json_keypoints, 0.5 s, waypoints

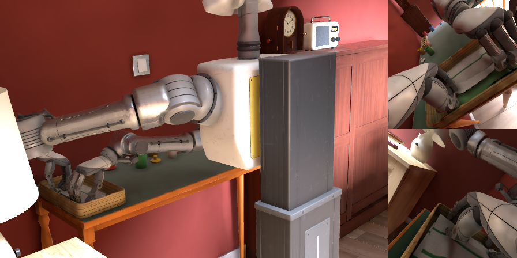R 468 336 41, 1 40 -92, 0 92 40, 19, tips 16 32 134, 25 68 135, 7 68 135, -12 68 132. L 621 343 41, 0 7 -100, 1 100 7, 18, tips 16 -33 134, 25 -67 135, 6 -68 135, -11 -67 131. Base. Camera -801 976 596, 73 -64 -24, -67 -74 -4
{"right": {"points": [467.7, 288.1, 150.5, 468.4, 318.3, 32.7, 468.4, 354.5, 48.6], "thumb": [15.6, 32.3, 134.1], "index": [25.0, 67.5, 135.2], "middle": [6.7, 68.5, 134.9], "ring": [-11.8, 67.7, 131.7]}, "left": {"points": [621.3, 334.3, 160.8, 621.2, 361.7, 42.4, 620.9, 323.4, 39.7], "thumb": [15.6, -33.0, 134.3], "index": [25.1, -67.1, 135.3], "middle": [6.2, -68.0, 135.3], "ring": [-11.2, -66.8, 131.4]}, "base": [0.0, 0.0, 0.000]}

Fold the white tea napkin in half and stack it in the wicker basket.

{"right": {"points": [467.6, 289.9, 159.3, 468.4, 319.1, 41.4, 468.4, 353.7, 55.9], "thumb": [15.8, 32.7, 134.4], "index": [25.2, 68.0, 135.4], "middle": [6.4, 67.1, 135.8], "ring": [-11.8, 67.9, 131.7]}, "left": {"points": [621.4, 335.1, 170.8, 621.1, 361.3, 52.2, 620.9, 323.9, 49.9], "thumb": [15.9, -33.3, 134.4], "index": [25.1, -67.3, 135.3], "middle": [6.1, -67.6, 135.4], "ring": [-11.2, -67.7, 131.4]}, "base": [0.0, -1.0, 0.000]}
